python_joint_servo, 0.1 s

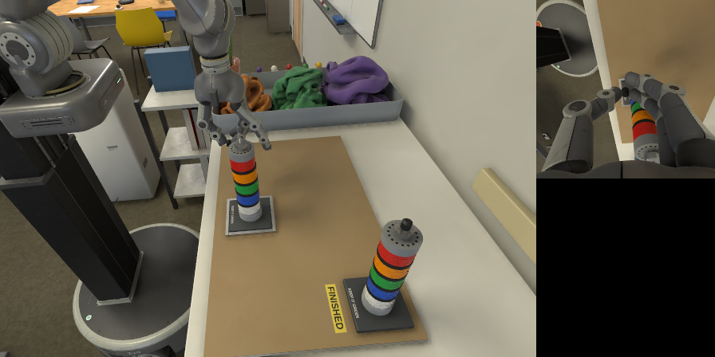R joints 6 20 -12 127 -3 40 -24, 463 -120 202, 1 0 -100, 99 -17 1, 10, tips 0 -18 176, 30 7 176, 0 15 179, -30 99 174. Torso joints 844. Base. Camera 520 -766 626, 4 75 -67, 99 -10 -5
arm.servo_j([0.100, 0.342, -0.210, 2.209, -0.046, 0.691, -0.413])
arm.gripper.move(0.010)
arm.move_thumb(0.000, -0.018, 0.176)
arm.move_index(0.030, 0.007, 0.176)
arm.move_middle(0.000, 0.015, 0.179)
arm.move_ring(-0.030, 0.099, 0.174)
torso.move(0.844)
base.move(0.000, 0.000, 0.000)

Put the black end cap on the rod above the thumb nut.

arm.servo_j([0.157, 0.296, -0.196, 2.142, -0.127, 0.825, -0.613])
arm.gripper.move(0.000)
arm.move_thumb(0.000, -0.013, 0.174)
arm.move_middle(0.000, 0.006, 0.176)
